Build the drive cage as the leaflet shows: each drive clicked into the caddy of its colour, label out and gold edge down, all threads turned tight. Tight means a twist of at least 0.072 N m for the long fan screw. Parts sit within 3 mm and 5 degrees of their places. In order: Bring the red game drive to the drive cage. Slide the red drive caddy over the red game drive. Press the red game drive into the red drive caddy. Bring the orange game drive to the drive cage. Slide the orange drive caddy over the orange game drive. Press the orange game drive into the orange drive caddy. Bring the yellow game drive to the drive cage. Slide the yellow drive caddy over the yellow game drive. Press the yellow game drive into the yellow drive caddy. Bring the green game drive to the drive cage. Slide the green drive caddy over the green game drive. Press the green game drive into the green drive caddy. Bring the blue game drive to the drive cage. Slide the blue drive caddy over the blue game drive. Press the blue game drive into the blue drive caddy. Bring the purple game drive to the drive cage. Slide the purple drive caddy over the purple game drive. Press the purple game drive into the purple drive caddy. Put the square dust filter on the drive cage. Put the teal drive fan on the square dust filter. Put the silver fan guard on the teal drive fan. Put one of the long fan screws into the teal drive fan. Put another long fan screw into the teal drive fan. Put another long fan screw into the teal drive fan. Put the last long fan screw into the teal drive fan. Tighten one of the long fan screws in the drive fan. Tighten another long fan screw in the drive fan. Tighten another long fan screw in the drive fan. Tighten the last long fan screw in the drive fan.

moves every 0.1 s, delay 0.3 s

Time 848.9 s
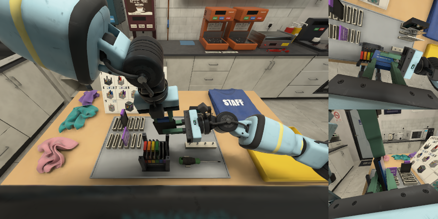C546 R502592308402518501497483599010e624581272 L504576309517597518599483500039e424497286 E500546

hold
hold
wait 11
R500500499500499500517
hold
hold
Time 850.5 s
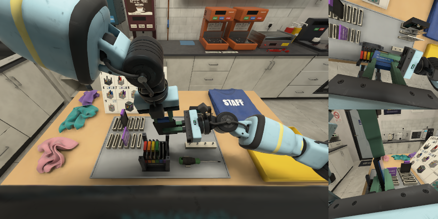C546 R502592308402518501497483598008e624582272 L504576309517597518599483500039e424497286 E500546

hold
R500500501500500500540
R505499501500500500540
R512498502500500500540
R525497503500500500534
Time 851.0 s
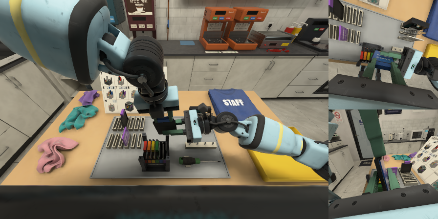C546 R502592308402518500497483598047e624582272 L504576309517597518599483499039e424497286 E500546

R537496504
R543494504500501500500 L500500500501505501500
R545494504500501501500e521487474 L500500500502513502500
R541494504 L500500500504525504500
R536495504 L500500500506536506500
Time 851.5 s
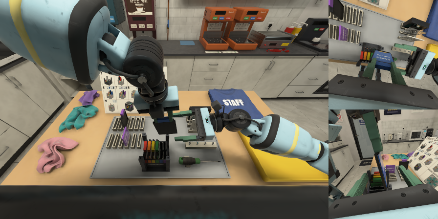C546 R517590310402518501498483599088e632580263 L504576309517597518599484496039e423497286 E500546

R526497503 L500500500507542508500e497508505
R516497502 L500499500507544508500
R508499501 L501499500507545508500
L500500500507544508500e497509505
L500500500507541507500
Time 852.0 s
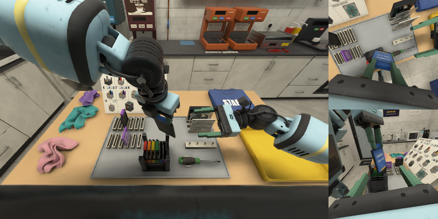C546 R534588312402517501498483599088e639574254 L504576309517597518575499434039e421501289 E500546

R500500500 L500500500506538507500
L500500500505529505500
L500500500503518503500
L500500498500509503500
L499501497498503503500
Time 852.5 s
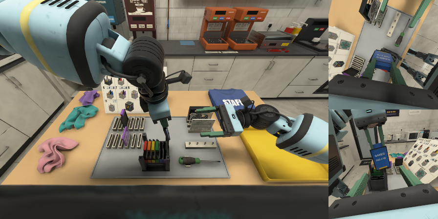C546 R535588312402517501498483599088e640574253 L504577309517597518508517402039e420506292 E500546

L499504494495501505500
L498507491492500508500
L498507490492499509500e517498503
L498506491493499508500
L498504493494499506500
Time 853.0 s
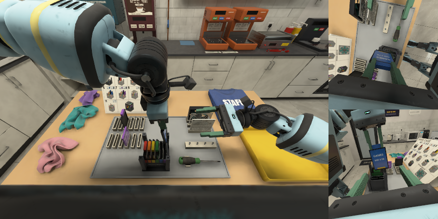C546 R535588312402517501498483599088e640574253 L503579307510599510502510401039e423507293 E500546

L498503496496500504500
hold
L500500500500500501500
hold
hold
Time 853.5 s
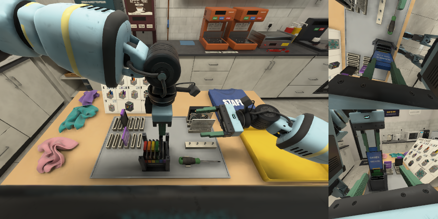C546 R535588312402517501498483599088e640574253 L502581303500600501502501400039e428507294 E500546

hold
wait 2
L500505499
L500512499499500499500
L499518500
L499521500
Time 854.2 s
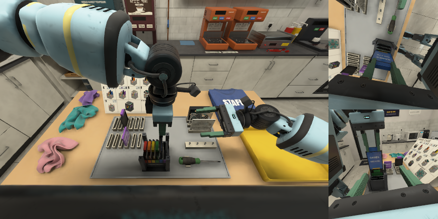C546 R535588312402517501498483599088e640574253 L502582303499600501502501400039e429508295 E500546

L500522500500500499500
L500520499
L500515499
L500511500
L500509500
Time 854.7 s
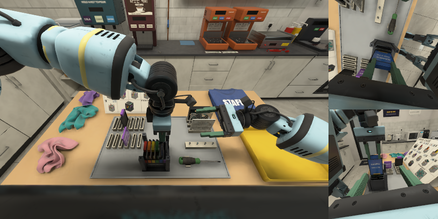C546 R535588312402517501498483599088e640574253 L502593303501600500502500400039e429514297 E500546

L500507500
hold
hold
hold
hold
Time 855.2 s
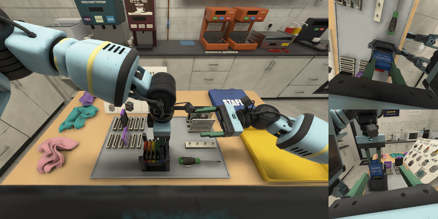C546 R535588312402517501498483599088e640574253 L502597303500600500502500400039e430516299 E500546

L500507500
L500515500
L500522500e505509504
L500525500e506510504
L501525499
L501523499
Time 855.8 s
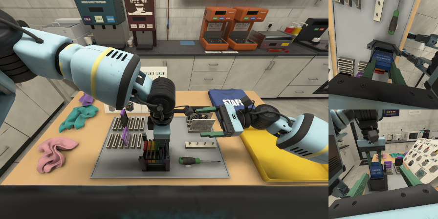C546 R535588312402517501498483599088e640574253 L502603303501600500502500400039e431518300 E500546

L501518499
L501512500
L501509500
L501507499
L501504499
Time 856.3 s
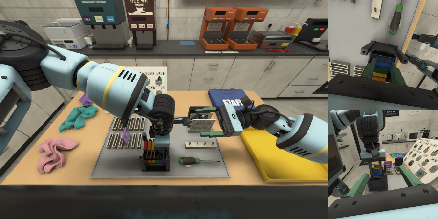C546 R535588312402517501498483599088e640574253 L502615303500600500502500400039e434524302 E500546

hold
hold
L501501500499501499511
hold
hold
L500500500500500500500
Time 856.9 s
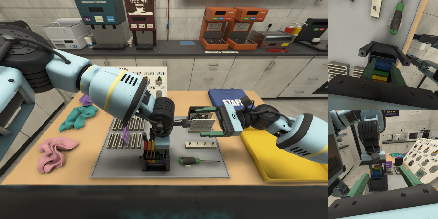C546 R535588312402517501498483599088e640574253 L502617304500600501502501400039e434526302 E500546

L499495500
L499486500
L497477501
L491470504
L479474510
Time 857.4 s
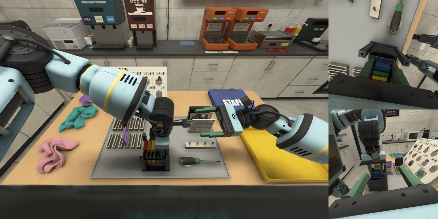C546 R535588312402517501498483599088e640574253 L502615303501600500501500400050e433524302 E500546

L464489516e465493491
L454500520500500500536e461500490
L452503522e459503488
R500499500 L452502522500500501500
L452503521
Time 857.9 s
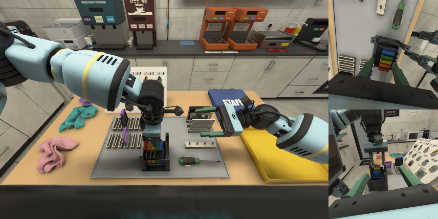C546 R535588312402517501498483599088e640574253 L490604309501600500501500400050e417519297 E500546

L454505520
L457508519
L465514516
L476521511e489511496
L486522507e496509500
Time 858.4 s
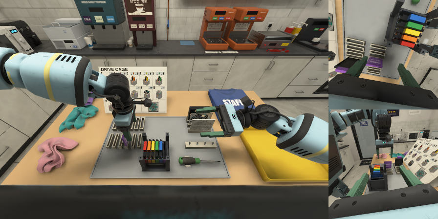C546 R535588312402517501498483599088e640574253 L463606320500600500501500400086e397524289 E500546

L494517503500501500500
L499511500
L500505500
hold
hold
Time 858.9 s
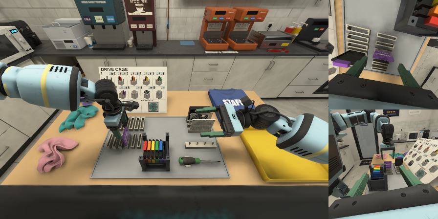C546 R535588312402517501498483599088e640574253 L454617324500600500501500400086e394529288 E500546

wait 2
L500504500
L500509500500499500500
L501515500
L501517500
L500513500
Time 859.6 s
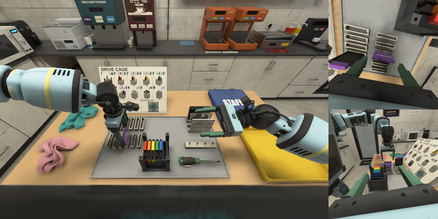C546 R535588312402517501498483599088e640574253 L453619325500600500501500400086e394530289 E500546

L500508499500499500500
L500504499
L500502500
hold
L500500500500500500474
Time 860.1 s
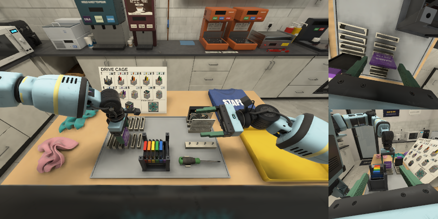C546 R535588312402517501498483599088e640574253 L454625324500600500502500400086e395533290 E500546

hold
hold
hold
hold
hold
